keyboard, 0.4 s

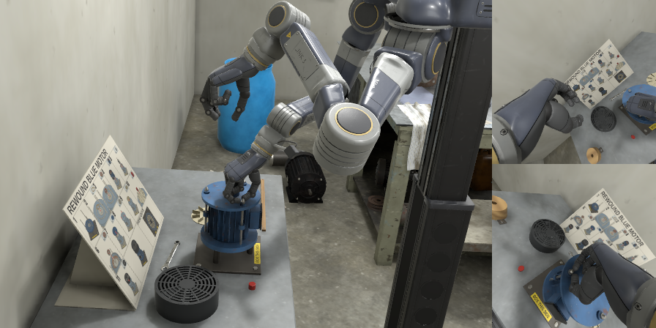R 24 709 1263, 0 100 0, -92 0 -40, 0, tips 13 36 107, 19 55 108, 6 45 63, -10 43 56, -22 42 51. L -20 427 1145, -2 100 -1, 98 2 -19, 26, tips 15 -27 124, 24 -67 125, 7 -67 125, -10 -40 66, -21 -39 59. Base. Camera 898, 2 43 90, 100 -5 0

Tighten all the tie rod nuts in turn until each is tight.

R> d1 w1 e16 thumb -1 3 0 index 0 -4 0
